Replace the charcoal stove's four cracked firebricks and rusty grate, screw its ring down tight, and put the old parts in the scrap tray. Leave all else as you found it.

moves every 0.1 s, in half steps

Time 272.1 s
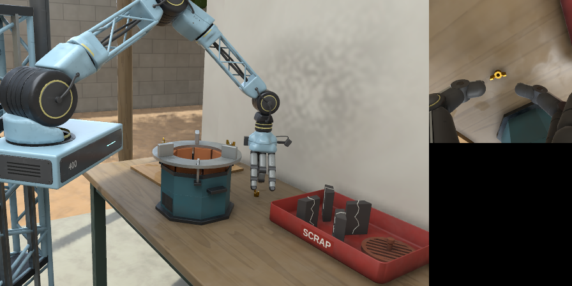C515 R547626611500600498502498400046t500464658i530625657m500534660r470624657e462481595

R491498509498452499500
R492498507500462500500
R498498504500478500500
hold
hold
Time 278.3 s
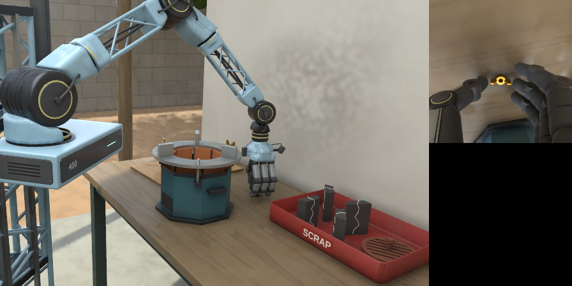C515 R545636612501600497531497405040t500467676i530530678m500530678r470530678e466485594

Rt500504500i500496500m500496500r500496500
R500500500t500499500i500496500m500501500r500496500
Rt500502500i500499500m500499500r500500499
Rt500506498i500499499m500497499r500499499
Rt500511497i500497499m500494499r500497499
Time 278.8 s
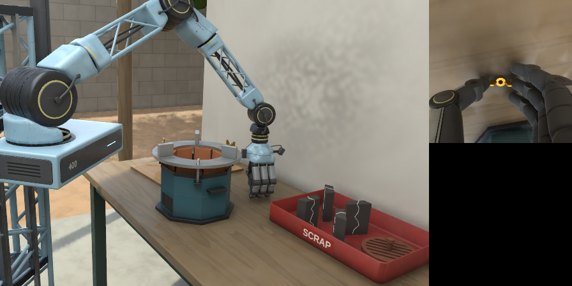C515 R545636612501600497531497405036t500470675i530526678m500529678r470527677e466485594

hold
Rt500509497i500496499m500492498r500496499
R501496498t500508498m500490498r500497500
R501480498i500498500m500489497
R499458497
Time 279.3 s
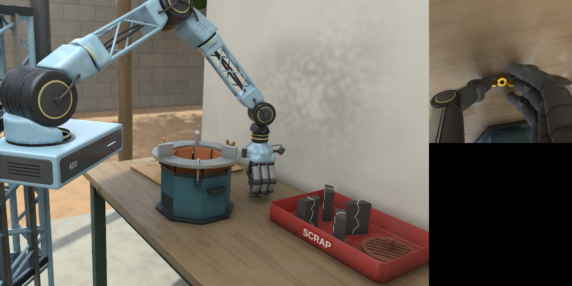C515 R546635612501600497531497405033t500474674i530522676m500530679r470522677e465484594

R496428495i500499500m500488497r500499500
R490406490500498500500t500508498i500498500r500499500
R484388482499496502500
R482382474499496502500e450424471
R478382470499496502500
